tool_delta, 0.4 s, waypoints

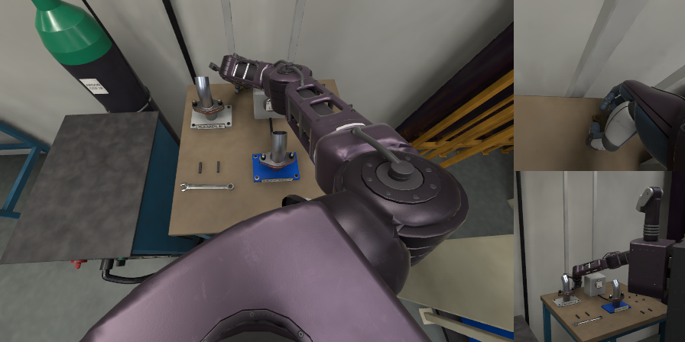R -62 572 623, -16 98 10, 56 0 83, 14, tips 14 21 91, 14 58 91, 5 36 63, -8 33 55, -18 32 50. Base. Head -32 66. Camera 575, 0 91 41, 100 0 0

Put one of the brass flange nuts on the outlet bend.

R500500507500501500499t500500500i500500500m500500500r500500500l500501500 B500500500 E501500
